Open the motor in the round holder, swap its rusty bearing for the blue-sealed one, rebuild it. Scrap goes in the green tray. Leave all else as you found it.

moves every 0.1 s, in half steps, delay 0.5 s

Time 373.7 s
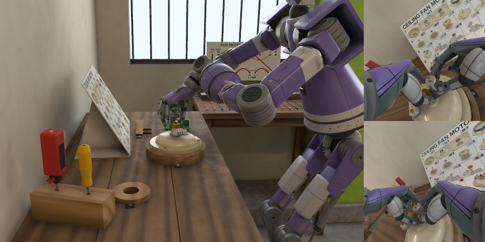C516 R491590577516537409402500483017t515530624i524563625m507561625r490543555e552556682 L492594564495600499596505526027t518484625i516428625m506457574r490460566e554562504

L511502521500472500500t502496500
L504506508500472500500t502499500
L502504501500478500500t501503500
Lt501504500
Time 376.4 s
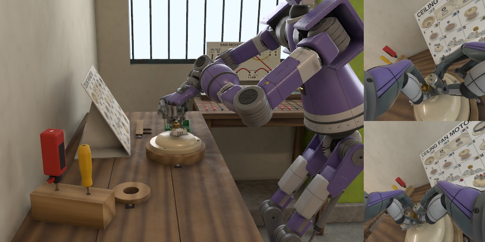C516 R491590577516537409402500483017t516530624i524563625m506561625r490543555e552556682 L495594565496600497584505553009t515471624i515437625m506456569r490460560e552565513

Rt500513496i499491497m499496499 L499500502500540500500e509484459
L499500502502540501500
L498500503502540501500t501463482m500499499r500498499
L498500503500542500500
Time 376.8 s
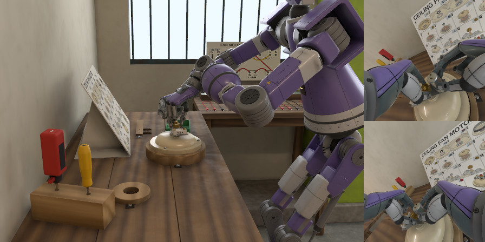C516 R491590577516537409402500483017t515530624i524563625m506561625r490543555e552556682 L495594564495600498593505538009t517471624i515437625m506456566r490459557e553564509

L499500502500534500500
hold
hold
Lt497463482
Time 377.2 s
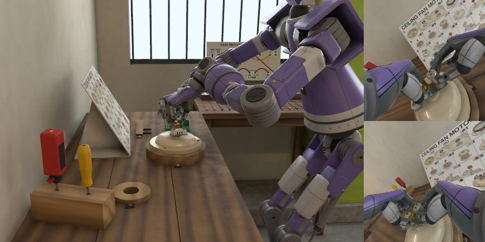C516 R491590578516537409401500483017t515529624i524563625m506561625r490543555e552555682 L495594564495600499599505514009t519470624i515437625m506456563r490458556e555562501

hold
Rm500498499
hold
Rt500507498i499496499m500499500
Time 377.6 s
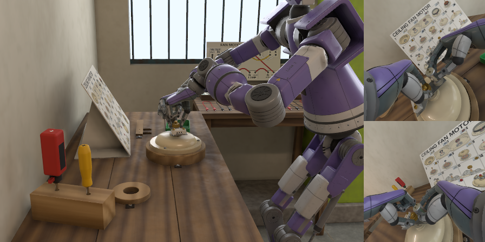C516 R491590578516537409401500483017t515529624i524562625m506560625r490543555e552555682 L495594564495600499600505499009t520470623i515437625m506456563r490456555e557560498

Rt500499500i500499500m500499500
Ri500501500m500501500
Rt500499500i500502500m500502500 Lt497464483i508540478
Rt500499500i500503500m500504500
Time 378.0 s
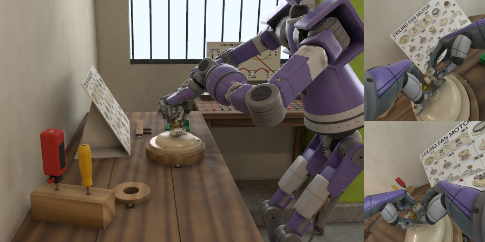C516 R491590578516537409401500483017t515529624i524562625m506561625r490543555e552555682 L495594564495600499600505499009t519470623i515437625m506455563r490456555e557560498

Rt500498500i500503500m500504500
Rt500492500i500508500m500511501r500498504 L499500502
Rt501486500i500513500m500515501r500497506
Rt501479499i500517500m500519500r500498507
Rt500486500i500513500r500499506
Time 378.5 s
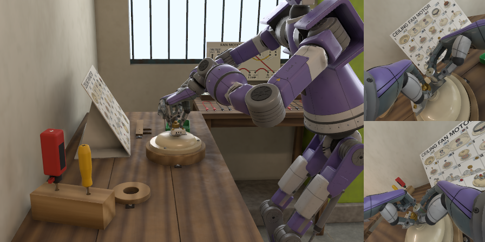C516 R491590577516537409402500483021t515526624i524564625m506561625r490543555e552556682 L495594564495600500600505499009t518470623i515437625m506455563r490456555e557560498

Rt500495500i500508500r500500505
hold
Rt500503500r500500502
hold
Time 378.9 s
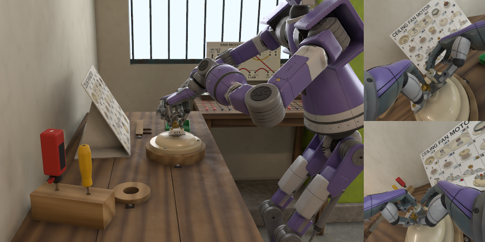C516 R491590577516537409402500483043t515516625i524575625m506574626r490541560e552556682 L495594565495600500600505499010t516470623i515437625m506455563r490456555e557560498

R497496510
R494488528
R492482547 L498500499500504500500
R491476561 L498500499500510500500
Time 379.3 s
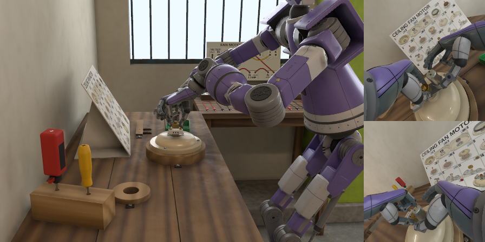C516 R491590577516537409402500483062t515507624i524585625m506585625r490541566e552556682 L495594565495600500600505499010t515470623i516437625m506455563r490456555e557560498

R490476558 L498498499500510500500
R489480550
R493488532
R498494516
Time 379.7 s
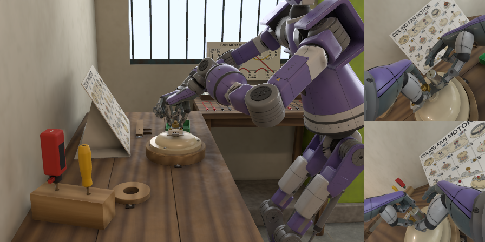C516 R490588582516537409401500483061t515508624i524585625m506585625r490540566e556557685 L495594565495600500600505498010t515470623i516437625m506455563r490456555e557560498

hold
hold
hold
hold
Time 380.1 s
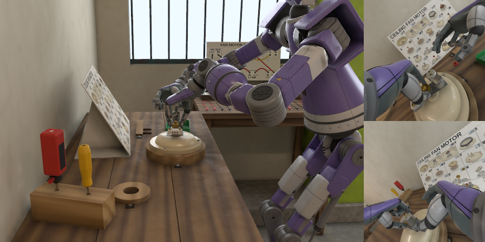C516 R488584593516537409402500483061t515508624i524585625m506585625r490540566e561557689 L495594565495600500600505494010t515471623i516437625m506455563r490456555e557560497

Lt501471489i505531486
Lt500490497i501511497
Lt500501500i500499500
L500500500i500498500
Lt500501500i500498500
Lt500501500i500498500
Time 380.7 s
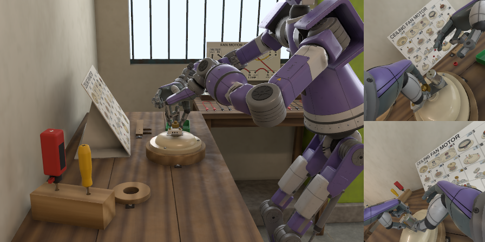C516 R488584593516537409402500483061t515508624i524585625m506585625r490540566e561557689 L495594565495600500600505494010t515471624i516437625m506455563r490456555e557560497

Lt500504500i500495500m500500502r500501502
Lt500509500i500492500m500501506r500502506
Lm500502507r500503506
Lt500504500i499496500m500501507r500502507
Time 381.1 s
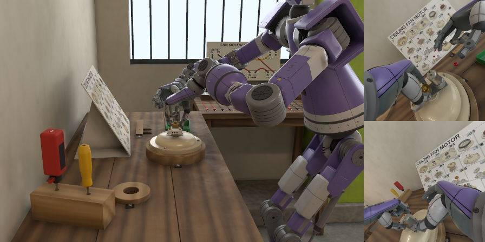C516 R488584593516537409402500483061t515508624i524585625m506585625r490540566e561557689 L495594565495600500600505494014t515474624i516434626m506455563r490456555e557560497

Lm500500505r500501505
Lm500499504
L500494500r500500502
L501468498
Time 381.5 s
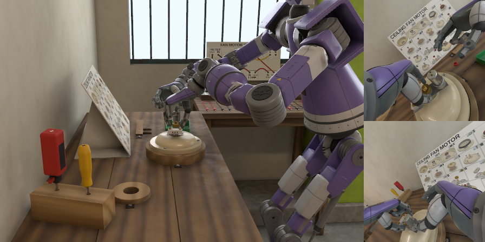C516 R488584593516537409402500483061t515508624i524585625m506585625r490540566e561557689 L495594565495600500600505494024t515481624i516427626m506457568r490459560e557560497

L502438497r500500501
L509430492e484466488
L513438487
L509462489
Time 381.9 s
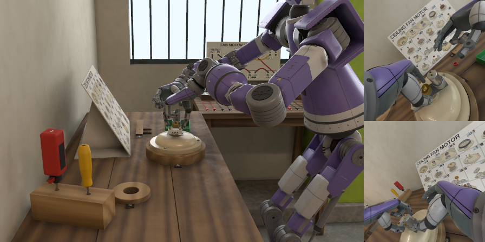C516 R488584593516537409402500483061t515508624i524585625m506585625r490540566e561557689 L495593565495600500600505494026t515482624i515426626m506456574r490460565e557560497

hold
hold
hold
hold
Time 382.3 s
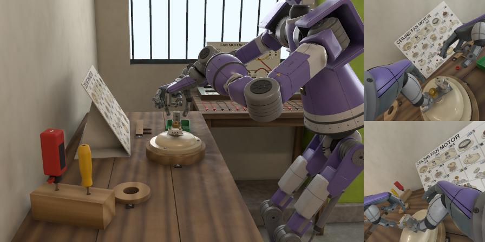C516 R488584593516537409402500483061t515508624i524585625m506585625r490540566e561557689 L496581563494600500600506494026t515481624i515426626m506456574r490460566e554554495

R498480516515498504500
R496460532530496508500
R494446544535496510500
R497448543535494510500
R497448543535496510500
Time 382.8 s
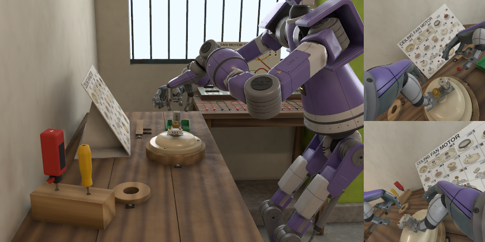C516 R488584593516537409402500483061t515508624i524585625m506585625r490540566e561557689 L496579563495600500600505494026t515481624i515426626m506456574r490460566e554553494

R495450542537496508500
R495450542537496508500
R497448540537494508500
R497448540537494511500
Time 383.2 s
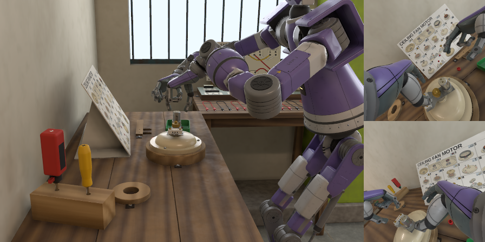C516 R488575601516557420402498479061t515508624i524585625m506585625r490540566e558541695 L496579563495600500600505494026t515481624i515426626m506456574r490460566e554553494

R498448539535494510500
R497450540537496508500
R497450540537496508500
R497450540538496509500
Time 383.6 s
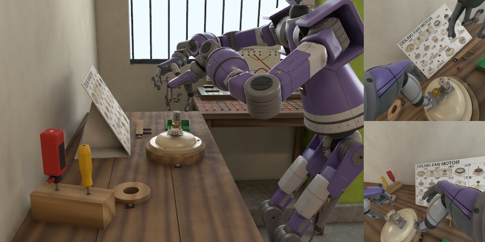C516 R487566611513577438403498476061t515508624i524585625m506585625r490540566e559532698 L496579563495600500600505494026t515481624i515426626m506456574r490460566e554553494

R498452539535494510500e489466494
R496454538535494510500e489466494
R496454538535496510500
R498454536535496507500
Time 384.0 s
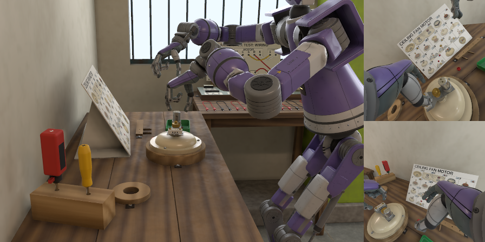C516 R486557619510590457404498473061t515508624i524585625m506585625r490540566e557526699 L496579563495600500600505494026t515481624i515426626m506456574r490460566e554553494

R498458532531496506500 L500498500
R499476522519498505500
hold
R500500500503500500500
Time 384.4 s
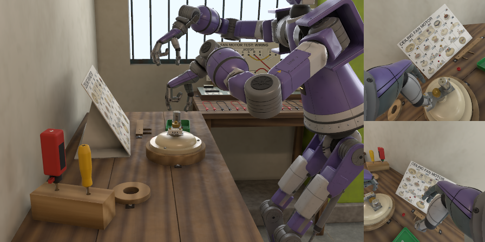C516 R485547628504598482405498469061t515508624i524585625m506585625r490540566e556519698 L496579563495600500600505494026t515481624i515426626m506456574r490460566e554553494

R500500500
hold
R500500500
Lt500503501i500495501
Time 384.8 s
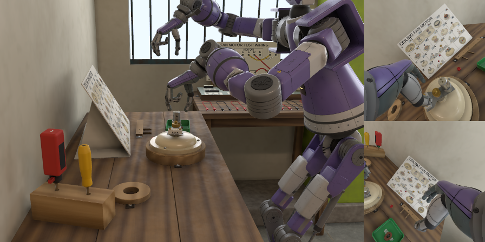C516 R485541634500600499405500467061t515508624i524585625m506585625r490540566e554516697 L496579563495600500600505494026t515481624i515426626m506456574r490460566e554553494

Lt500512502i500485501
Lt500523501i500475500
Lt500526498i500475497
Lt500519497i500483497
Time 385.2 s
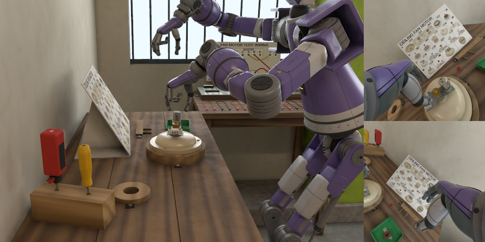C516 R485540634500600500405500467061t515508624i524585625m506585625r490540566e554516697 L496579563495600500600505494026t515482624i515426626m506456574r490460566e554553494

hold
hold
hold
hold
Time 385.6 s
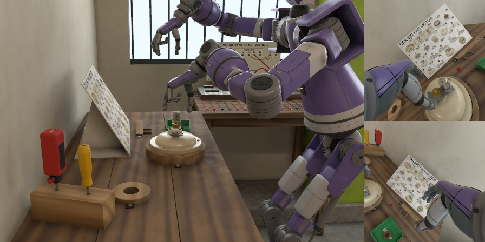C516 R485540634500600500405500467061t515508624i524585625m506585625r490540566e554516697 L496579563495600500600505494059t515502626i515401626m506456574r490460566e554553494

hold
hold
hold
L491482515t500496501i500510502
L479468534500498500500t500491501i500516501
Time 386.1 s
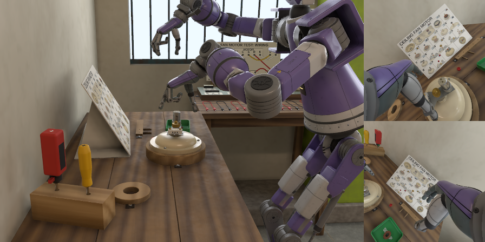C516 R485541634500600500405500467061t515508624i524585625m506585625r490540566e554516697 L496579563495600500600505494072t515512623i515394624m506456574r490460566e554553494

L469464550501494498500t500487501i500516497
L466472557501494498500t500488499i500512491
L463478565500494500500t500489494i501511484
L462488566500492500500t500489487i501511486
L459496569500492500500t501489484i502510491
L457506568500492500500t501490487i501509497
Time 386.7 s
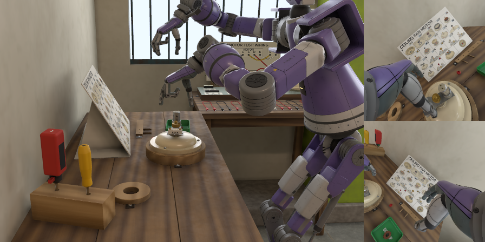C516 R485540634500600500405500467061t515508624i524585625m506585625r490540566e554516697 L493574568495600500600505496056t515503624i515410624m506456574r490460566e549551501

L461524563500494500500t501488493i500504500e480492565
L466542557500494500500t500498500i500501500
L474558543t500497499i501504499m500500499r500500499
L482570529500498503500t500498500i500502500m500500501r500501500
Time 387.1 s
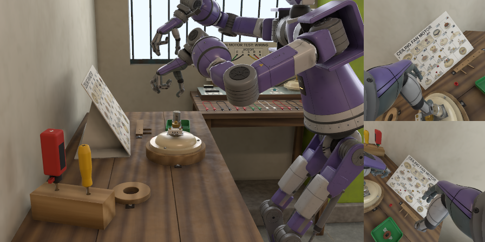C516 R485540634500600500405500467061t515508624i524585625m506585625r490540566e554516697 L485571582496600500600504501033t516488613i516424608m506456574r490460566e540549517

L486580522502498501500i500501500r500500501
L488580519502498501500t500499500m500500501r500500501
L491578518500498500500t500499499i500502499m500500499r500500499
L491574515i500500501m500500499r500500499e511520521
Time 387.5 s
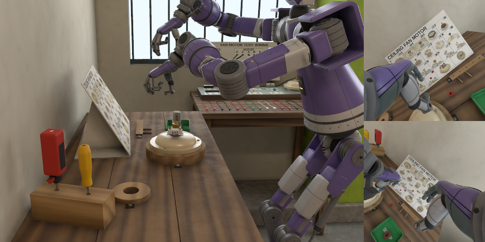C516 R485541634500600500405500467061t515508624i524585625m506585625r490540566e554516697 L477579594497600500600503505023t516481608i517429607m506456574r490460566e537549529

L493564512t500498499i500502500e509516517
L494552511502498501500t501499500i500499500m500500501r500500501e508514516
L498532506i500499500
hold
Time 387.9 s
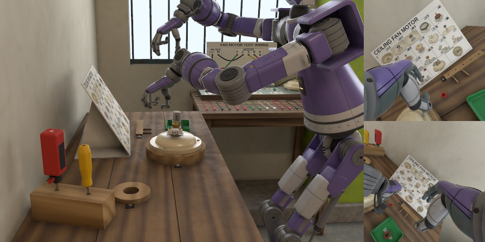C516 R485540634500600500405500467061t515508624i524585625m506585625r490540566e554516697 L475595598497600500600503506020t516478607i517430607m506456574r490460566e540555535

hold
hold
hold
L496526502
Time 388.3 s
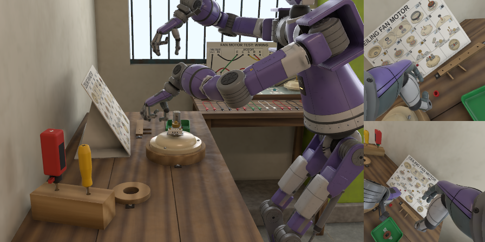C516 R485541634500600500405500467061t515508624i524585625m506585625r490540566e554516697 L473606601497600500600503507018t517476606i517430607m506456575r490460566e542558539

L490552503
L493568502e508514519
L496566502e503504512
L500552500e500498510
L500532500e500496507
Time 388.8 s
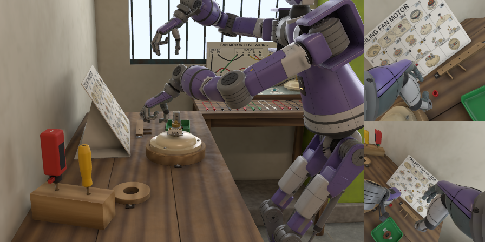C516 R485540634500600500405500467061t515508624i524585625m506585625r490540566e554516697 L473610601497600500600503508018t517476606i517430608m506456575r490460566e542559539

L500522500e499496504
L500520500e499498504
L500512500
hold
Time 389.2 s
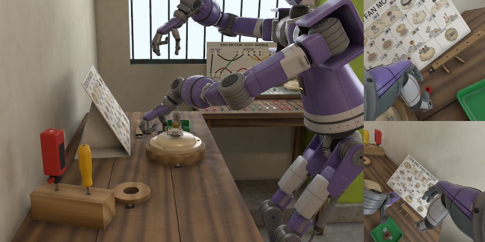C516 R485541634500600500405500467061t515508624i524585625m506585625r490540566e554516697 L472621601497600500600503507018t517476606i517430608m506456575r490460566e543560542

hold
Lt500498501i500503500
Lt500496501i500505500
hold
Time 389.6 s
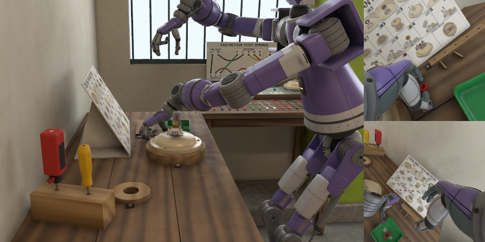C516 R485541634500600500405500467061t515508624i524585625m506585625r490540566e554516697 L472625601497600500600503507018t517476606i517430608m506456575r490460566e543559543

Lt501496500i501505500
Li501505500
Li501505500
Lt500498500i500505500
Lt500497500i500505500
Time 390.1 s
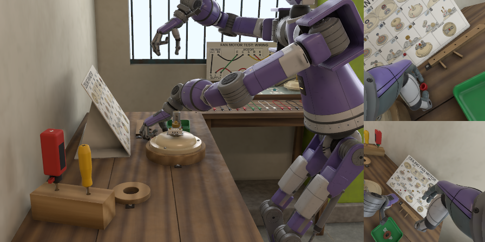C516 R485540634500600500405500467061t515508624i524585625m506585625r490540566e554516697 L472624601497600500600503507014t517474606i517434608m506456575r490460566e543559543

Lt500498500i500501500
Li500502499m500500499r500500499
Lt500497498i501504497m500500497r500500497
Lt500495498i501506497
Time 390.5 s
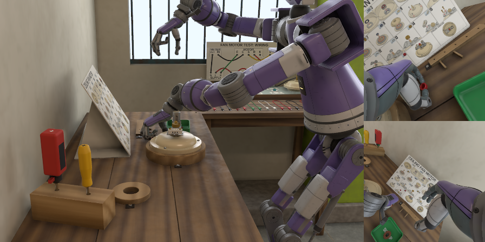C516 R485540634500600500405500467061t515508624i524585625m506585625r490540566e554516697 L472625601497600500600503507008t518471606i518440608m506456575r490460566e543559543

Lt500496498m500500497r500500497
L498500499t500495498i501507497m500500497r500500497
Lm500500497r500500497
L498498499m500500497r500500497
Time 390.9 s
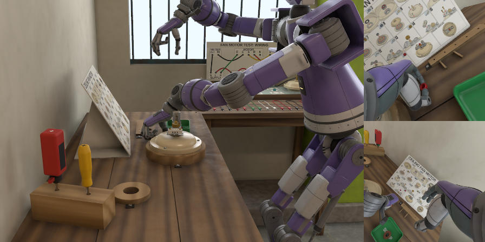C516 R485540634500600500405500467061t515508624i524585625m506585625r490540566e554516697 L472625601497600500600503507007t518470606i518440608m507456574r490460565e543559543

L500494500
L500490500m500500497r500499497
L500486500
L500478500
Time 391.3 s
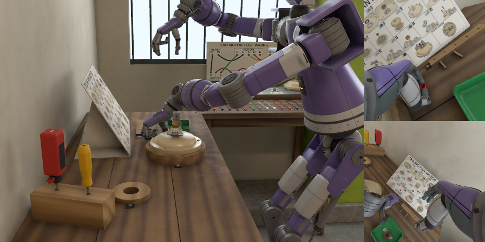C516 R485540634500600500405500467061t515508624i524585625m506585625r490540566e554516697 L472624601497600500600503507006t518468606i518440608m507456569r490460561e543559543

L500474500m500500497r500499498
L500484500
hold
Lm500499498r500499499
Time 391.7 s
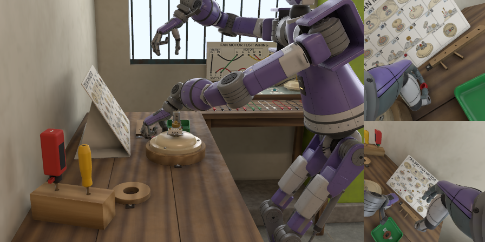C516 R485540634500600500405500467061t515508624i524585625m506585625r490540566e554516697 L472623601497600500600503508006t518468606i518440608m507456566r490459558e542559543

hold
L503494500500502500500
L514468495499506502500
L525440491498512503500
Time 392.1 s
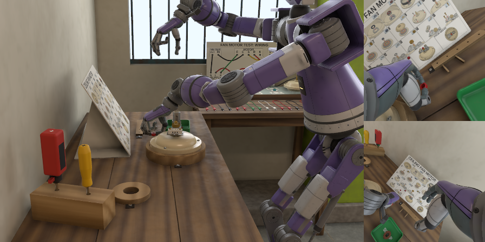C516 R485541634500600500405500467061t515508624i524585625m506585625r490540566e554516697 L472619601497600500600503507006t518468606i518440608m507456563r490458556e542558541

L535416487496518502500e485472438
L541406486496520502500e485462438
L544398486496522502500e486458439
L544400486497522500500e489460449
L545400484496522499500e491458453
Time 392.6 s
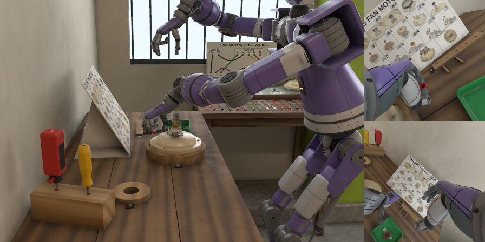C516 R485540634500600500405500467061t515508624i524585625m506585625r490540566e554516697 L476611600495600499600505502006t518468606i518440608m507455562r490457556e541557536

L545402484494522501500e493456457
L543422480496524502500e497464458
L538448477496526502500e503474454
L531468476494530501500
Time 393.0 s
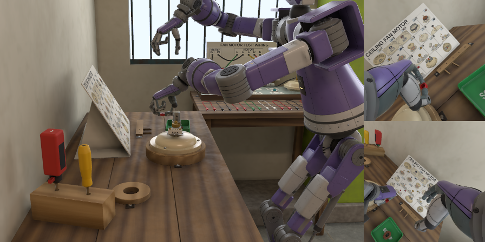C516 R485541634500600500405500467061t515508624i524585625m506585625r490540566e554516697 L483593597493600498599507488006t518468606i518440608m507455562r490457556e539549524

L527480478493532502500
L526490477493534502500
L526496477495536504500
L524498476495536504500
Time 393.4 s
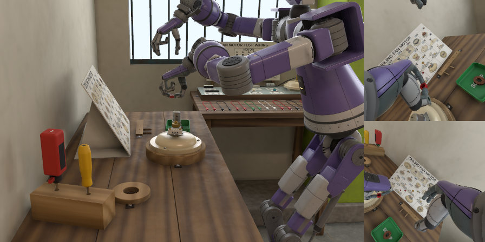C516 R485541634500600500405500467061t515508624i524585625m506585625r490540566e554516697 L493576593490599496595508469006t518468606i518440608m507455562r490457556e538542514

L525500474495536504500
L526500472495536504500
L529500472495536504500
L528500474495536504500e527482455
